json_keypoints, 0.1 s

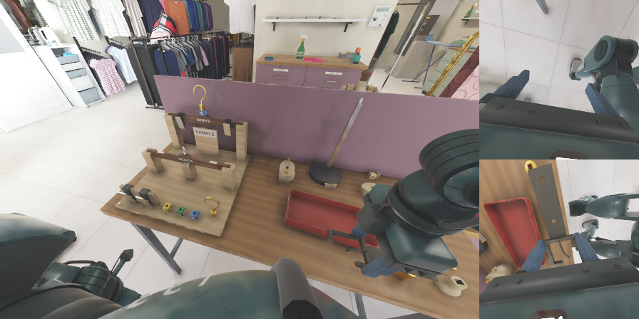R 280 -171 904, 0 0 -100, -100 1 0, 57. L 105 340 607, -1 0 -100, -1 -100 0, 110. Base. Camera 111 22 1220, 73 19 -65, 26 -97 0
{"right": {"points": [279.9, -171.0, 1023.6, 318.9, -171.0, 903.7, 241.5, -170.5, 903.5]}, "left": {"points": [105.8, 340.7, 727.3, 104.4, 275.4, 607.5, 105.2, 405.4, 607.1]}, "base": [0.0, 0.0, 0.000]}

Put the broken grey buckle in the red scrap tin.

{"right": {"points": [290.5, -168.2, 1020.6, 321.1, -168.3, 900.7, 260.6, -167.4, 900.5]}, "base": [-0.1, -0.3, 0.000]}
